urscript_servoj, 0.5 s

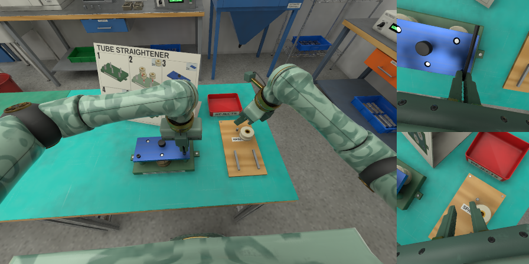R joints 44 39 -39 113 90 -109 -142, 490 -179 129, 29 28 -92, 71 -71 0, 26. L joints 77 17 -85 103 111 -116 120, 401 24 107, -2 1 -100, -4 -100 -1, 5. Torso joints 348. Base. Head -4 54. Camera 136 -5 554, 59 -4 -81, -7 -100 0
servoj([0.7701, 0.6883, -0.6722, 1.9750, 1.5795, -1.8949, -2.4717]) # right
rq_move(194) # right
servoj([1.3391, 0.2991, -1.4778, 1.7990, 1.9409, -2.0180, 2.1026]) # left
rq_move(243) # left
set_torso([0.348])
set_base([0.000, 0.000, 0.0000])
set_head([-0.0682, 0.9430])

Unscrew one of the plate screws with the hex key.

servoj([0.7705, 0.6879, -0.6729, 1.9753, 1.5795, -1.8956, -2.4705]) # right
servoj([1.3847, 0.3137, -1.5340, 1.8255, 1.9195, -1.9497, 2.4502]) # left
rq_move(255) # left
set_base([0.000, 0.000, -0.0001])
